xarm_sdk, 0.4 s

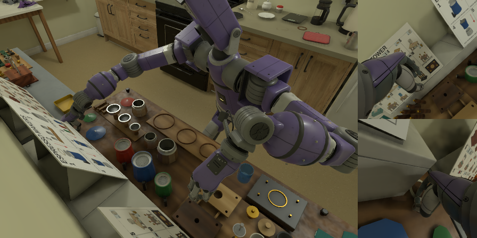R 676 -413 -2, 0 0 -100, 88 -47 0, 0, tips 17 35 106, 19 54 108, 6 44 66, -10 41 58. L 459 340 303, 0 0 -100, -100 0 0, 26, tips 15 -26 125, 24 -67 126, 6 -67 125, -10 -40 66. Base. Camera 677 525 832, -42 -58 -70, -81 59 0
right.set_servo_cartesian([675.7, -413.4, -2.4, 179.8, 0.0, 62.0])
right.set_gripper_position(0)
right.move_thumb(17.4, 35.0, 106.4)
right.move_index(19.0, 54.0, 108.2)
right.move_middle(6.5, 43.7, 65.6)
right.move_ring(-9.9, 41.4, 57.8)
left.set_servo_cartesian([459.4, 339.8, 302.8, -179.8, -0.2, -90.2])
left.set_gripper_position(230)
left.move_thumb(14.6, -26.1, 124.6)
left.move_index(23.7, -66.9, 125.5)
left.move_middle(6.5, -67.3, 125.0)
left.move_ring(-9.9, -40.2, 66.1)
base.move(0.0, 0.0, 0.0)

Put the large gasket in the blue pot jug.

right.set_servo_cartesian([674.7, -408.1, 68.7, 180.3, 0.0, 62.0])
right.move_thumb(18.3, 40.2, 104.3)
right.move_index(19.7, 49.4, 106.0)
right.move_middle(6.5, 44.7, 64.0)
right.move_ring(-9.9, 41.4, 57.7)
left.set_servo_cartesian([460.0, 339.7, 302.7, -179.8, -0.2, -90.2])
left.set_gripper_position(227)
left.move_thumb(14.6, -26.2, 124.6)
left.move_index(23.7, -66.7, 125.7)
left.move_middle(6.3, -67.3, 125.4)
left.move_ring(-9.9, -40.2, 66.2)
base.move(-0.1, -0.1, 0.0)
